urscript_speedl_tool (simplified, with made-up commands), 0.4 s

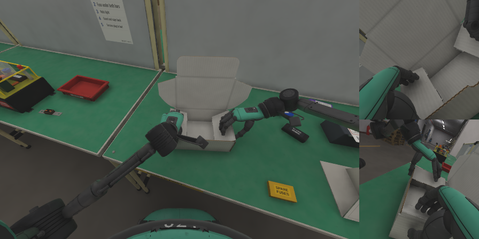R 201 455 298, -32 92 -22, -94 -28 20, 40, tips 15 20 125, 21 74 125, 4 76 126, -12 77 122, -28 79 109. L -7 452 316, 2 97 24, -17 24 -95, 96, tips 16 9 123, 21 -104 125, 4 -106 125, -12 -106 122, -28 -104 102. Base. Head 0 46. Camera 529, 0 77 63, 100 0 0

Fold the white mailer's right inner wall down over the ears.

right: speedl(in_tool([-0.007, 0.000, 0.043, 0.58, 0.30, -0.10]), a=5)
right: rq_move(147)
right: set_thumb([0.000, 0.013, 0.000])
right: set_index([0.000, -0.009, 0.000])
right: set_middle([0.000, -0.003, -0.001])
right: set_ring([0.000, -0.005, 0.000])
right: set_little([0.000, -0.005, 0.000])
left: speedl(in_tool([0.000, 0.000, 0.000, 0.00, 0.00, 0.00]), a=5)
left: rq_move(33)
left: set_thumb([0.000, 0.000, 0.000])
left: set_index([0.000, 0.000, 0.000])
left: set_middle([0.000, 0.000, 0.000])
left: set_ring([0.000, 0.000, 0.000])
left: set_little([0.000, 0.000, 0.000])
set_base([0.000, 0.000, 0.000])
set_head([0.00, 0.00])
